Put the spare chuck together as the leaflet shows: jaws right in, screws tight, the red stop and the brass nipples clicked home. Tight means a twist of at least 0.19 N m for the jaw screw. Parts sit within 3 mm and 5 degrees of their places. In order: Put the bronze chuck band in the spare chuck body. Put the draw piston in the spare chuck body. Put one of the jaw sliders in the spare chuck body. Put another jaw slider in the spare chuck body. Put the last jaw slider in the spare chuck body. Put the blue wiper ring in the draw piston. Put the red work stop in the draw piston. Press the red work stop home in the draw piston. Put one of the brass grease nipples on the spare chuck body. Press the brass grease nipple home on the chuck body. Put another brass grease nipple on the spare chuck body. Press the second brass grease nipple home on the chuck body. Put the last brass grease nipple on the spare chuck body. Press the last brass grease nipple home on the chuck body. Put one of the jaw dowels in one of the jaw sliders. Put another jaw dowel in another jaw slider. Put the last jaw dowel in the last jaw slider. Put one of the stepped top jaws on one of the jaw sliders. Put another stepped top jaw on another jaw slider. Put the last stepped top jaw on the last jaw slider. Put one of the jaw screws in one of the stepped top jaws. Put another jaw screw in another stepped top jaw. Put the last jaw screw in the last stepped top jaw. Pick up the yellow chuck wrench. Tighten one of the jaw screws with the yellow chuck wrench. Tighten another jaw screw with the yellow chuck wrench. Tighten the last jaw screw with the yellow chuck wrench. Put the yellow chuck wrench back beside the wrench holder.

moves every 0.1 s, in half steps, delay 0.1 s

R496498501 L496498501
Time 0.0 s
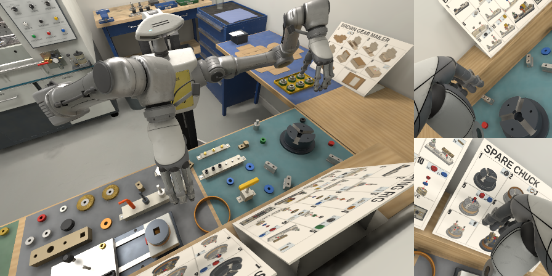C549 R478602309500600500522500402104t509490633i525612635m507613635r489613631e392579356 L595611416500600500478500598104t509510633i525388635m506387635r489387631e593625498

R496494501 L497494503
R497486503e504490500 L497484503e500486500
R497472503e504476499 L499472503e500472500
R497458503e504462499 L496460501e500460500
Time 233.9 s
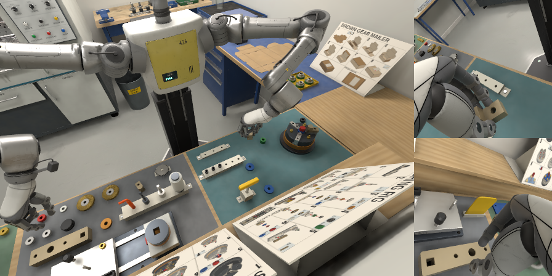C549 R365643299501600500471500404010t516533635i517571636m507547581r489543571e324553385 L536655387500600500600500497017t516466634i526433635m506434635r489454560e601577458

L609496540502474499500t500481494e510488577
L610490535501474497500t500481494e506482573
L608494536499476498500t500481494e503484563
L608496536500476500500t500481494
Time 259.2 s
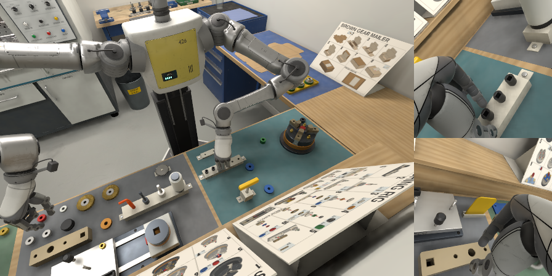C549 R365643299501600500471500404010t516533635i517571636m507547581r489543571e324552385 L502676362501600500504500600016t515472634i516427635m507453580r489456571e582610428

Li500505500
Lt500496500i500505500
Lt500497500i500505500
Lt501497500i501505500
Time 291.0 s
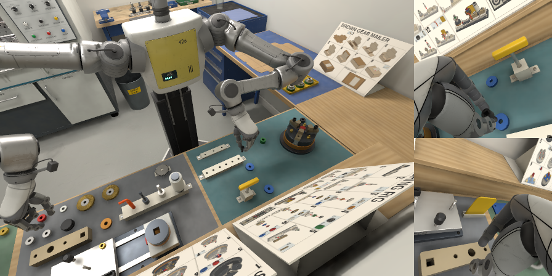C549 R365643299501600500471500404010t516533635i517571636m507547581r489543571e324553385 L526651366500600500436500577003t516463634i517436635m507451568r489454560e586607432

L610488535499464498500
L608490536502464499500
L607492534502466499500
L607494534500466500500
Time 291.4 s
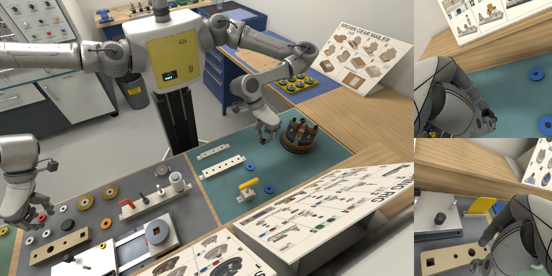C549 R366643299501600500471500404010t516533635i517571636m507547581r489543571e324553385 L551649374500600500418500557003t516463634i517436635m507451568r489454560e595603447

L607494534499466498500e524478562
L607496534499466498500e520476559
L607498534499466498500e517476556
L600500532499468498500e512484549
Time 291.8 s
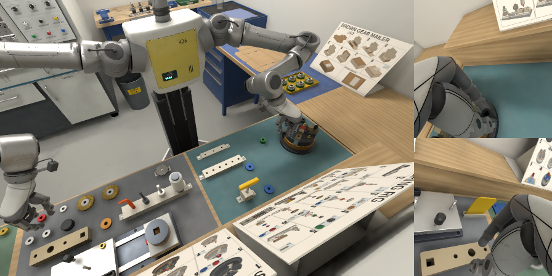C549 R365643299501600500471500404010t516533635i517571636m507547581r489543571e324553385 L573648380500600500406500535003t516463634i517436635m507451568r489454560e601598461

L591502530500470500500e509486540
L566504522500478500500e505490524
L540506515499486498500
L515504507
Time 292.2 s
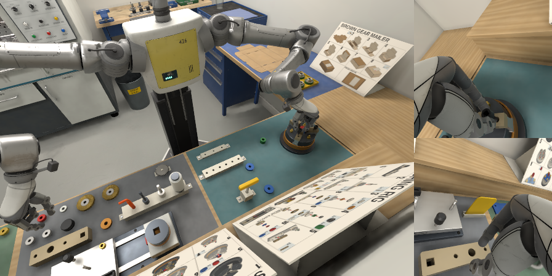C549 R366643299501600500471500404010t516533635i517571636m507547581r489543571e324553385 L588649385499600500402499518003t516463634i517436635m507451568r489454560e603595470

L506500504
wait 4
L499500503
L496500501
hold
